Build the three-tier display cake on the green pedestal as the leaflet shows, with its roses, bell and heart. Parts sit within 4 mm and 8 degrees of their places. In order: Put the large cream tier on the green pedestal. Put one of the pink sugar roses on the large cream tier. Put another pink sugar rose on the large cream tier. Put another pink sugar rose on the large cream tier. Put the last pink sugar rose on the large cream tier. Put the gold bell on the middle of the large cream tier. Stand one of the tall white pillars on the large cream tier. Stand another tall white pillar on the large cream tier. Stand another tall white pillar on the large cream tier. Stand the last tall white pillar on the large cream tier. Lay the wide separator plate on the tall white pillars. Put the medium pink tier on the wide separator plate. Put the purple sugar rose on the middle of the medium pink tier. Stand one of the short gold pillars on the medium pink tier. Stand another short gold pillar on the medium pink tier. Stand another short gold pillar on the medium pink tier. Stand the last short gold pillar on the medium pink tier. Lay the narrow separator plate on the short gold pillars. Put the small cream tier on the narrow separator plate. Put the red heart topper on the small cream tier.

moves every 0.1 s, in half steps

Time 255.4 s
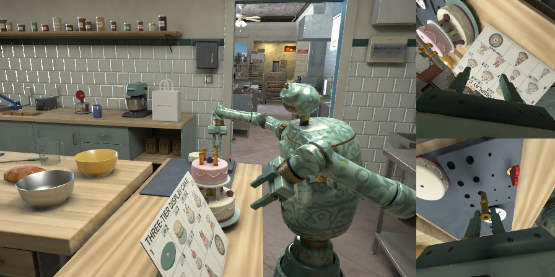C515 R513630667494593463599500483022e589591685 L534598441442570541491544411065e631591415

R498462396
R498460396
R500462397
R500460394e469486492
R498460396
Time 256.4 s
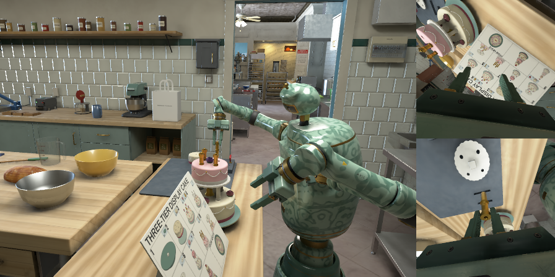C515 R512609612494593463599500483022e568584678 L534598441442570541491544411065e631591415

R499460398
R499460398e440462453
R499460398
R502460398497502500500
R502462398
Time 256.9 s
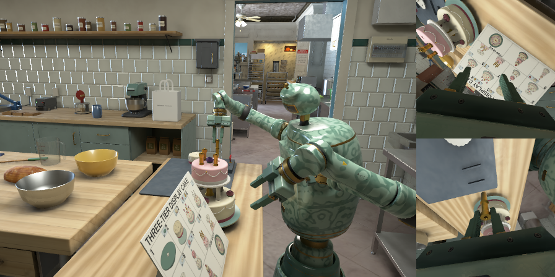C515 R512599584494593463599500483022e551574664 L534598441442570541491544411065e631591415

R499462398
R499460398
R498460400
R498460400
R499460398
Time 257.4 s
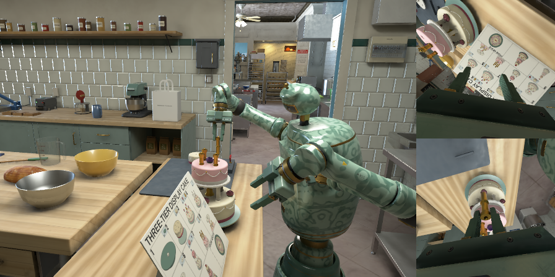C515 R512588556494593463598500483022e539563642 L534598441442570541491544411065e631591415

R499460398
R499462401
R500470411
R499480423
R498492444
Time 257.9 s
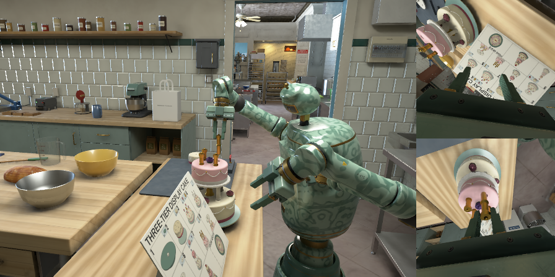C515 R512580531494593463598500482022e536554618 L534598441442570541491544411065e631591415

R499504467
R498510486499500502500
R500510497
R500506500
hold
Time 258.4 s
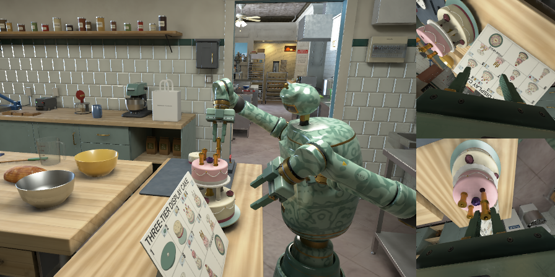C515 R512582526493592462598501482022e535555614 L534598441442570541491545411065e631591415

hold
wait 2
R502502501
R500508503
R500512503502500501500
R500512503
